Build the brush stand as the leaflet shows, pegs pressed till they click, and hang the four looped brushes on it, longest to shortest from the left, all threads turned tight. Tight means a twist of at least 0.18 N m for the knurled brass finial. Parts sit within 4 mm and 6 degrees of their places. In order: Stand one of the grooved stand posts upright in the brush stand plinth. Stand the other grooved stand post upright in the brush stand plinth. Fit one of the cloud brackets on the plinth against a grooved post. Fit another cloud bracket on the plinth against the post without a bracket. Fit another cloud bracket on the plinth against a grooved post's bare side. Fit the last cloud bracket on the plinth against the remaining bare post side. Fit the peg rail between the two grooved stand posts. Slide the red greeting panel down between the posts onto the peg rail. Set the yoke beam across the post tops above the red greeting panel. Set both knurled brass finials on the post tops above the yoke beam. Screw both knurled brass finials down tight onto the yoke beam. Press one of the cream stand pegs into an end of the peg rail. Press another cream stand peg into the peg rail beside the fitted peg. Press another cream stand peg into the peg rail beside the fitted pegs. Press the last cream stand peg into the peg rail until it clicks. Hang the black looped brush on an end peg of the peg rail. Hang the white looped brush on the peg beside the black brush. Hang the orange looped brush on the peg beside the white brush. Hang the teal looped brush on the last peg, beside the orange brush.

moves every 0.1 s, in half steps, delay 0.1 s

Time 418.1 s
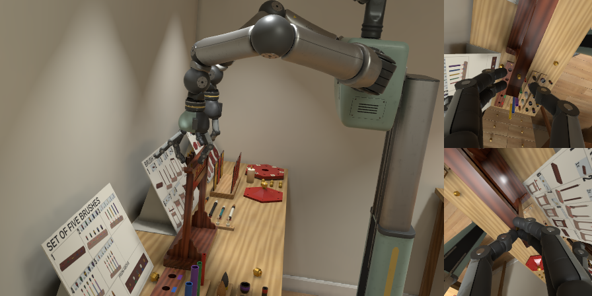C514 R493594642500600500428500569000t500491645i523501646m500506647r477595635e545481686 L485593580501600500599499510036t500528645i523474646m500474646r477397629e531499527

L503472503e502474510
L504474500e503476507
L505478502e500488506
L503484503
hold
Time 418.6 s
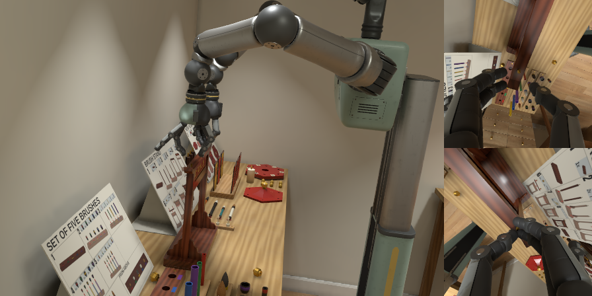C514 R493594642500600500428500569000t500491645i523501646m500506647r477591638e545481686 L485587580501600500599499510036t500528645i523474646m500474646r477397629e533493528

Rt500502499
hold
hold
L506508504499498503500t500499500
L507518508499496503500t500496499i500503499m500503499r500503502
